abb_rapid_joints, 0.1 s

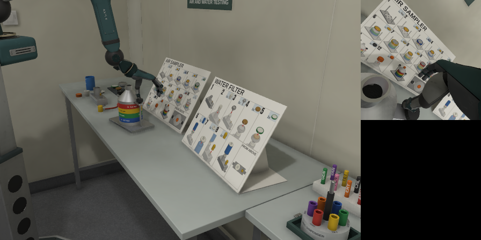R joints 48 58 112 -37 0, 438 -402 1003, 11 -13 -99, 65 -74 17, 73, tips 25 0 124, 24 88 125, 6 88 125. Torso joints 902. Base. Camera -800 -1023 1412, 87 33 -36, 36 -93 0
MoveAbsJ [48.4,58.3,111.9,-36.9,0.0], vmax, fine, tool0;
g_MoveTo 72.6;
Set_thumb [24.5,0.3,124.2];
Set_index [23.7,87.9,125.3];
Set_middle [6.2,87.9,125.3];
Set_torso [902.0];
Set_base [0.0,0.0,0.0];

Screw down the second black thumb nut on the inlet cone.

MoveAbsJ [50.2,58.6,111.1,-36.5,-0.2], vmax, fine, tool0;
g_MoveTo 63.8;
Set_thumb [13.8,8.6,124.5];
Set_index [23.7,87.7,125.2];
Set_middle [6.1,88.1,125.3];
